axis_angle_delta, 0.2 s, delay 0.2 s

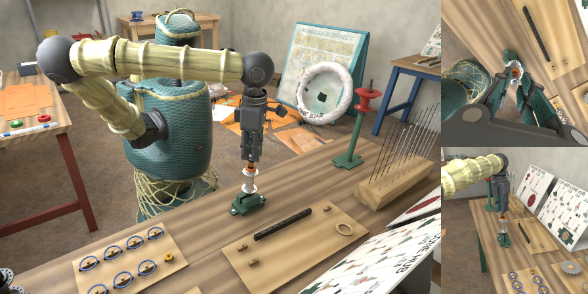R 656 -164 205, 2 0 -100, 49 -87 1, 21. Base. Camera 1081 -671 622, -63 57 -52, 67 74 0

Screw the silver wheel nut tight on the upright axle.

position: 0.0 0.0 0.0; rotation: -0.02 0.00 1.00 51.7
base: 0.0 0.0 0.0
